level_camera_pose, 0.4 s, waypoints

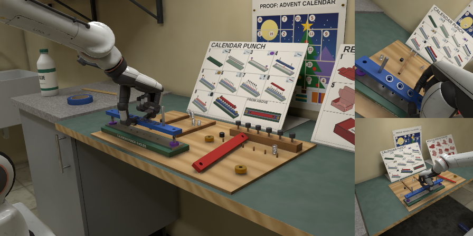R -125 309 1012, 1 100 1, 73 -1 68, 13, tips 25 43 154, 25 89 156, 9 64 89, -15 61 79, -31 59 72. Base. Camera 1229, -1 28 96, 100 5 0
R469577503501600501573499568013t500500500i500500500m500500500r500500500l500500500 B500500500

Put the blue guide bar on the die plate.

R469579503501600501574499568000t502519492i504481491m500499501r500501500l501500500
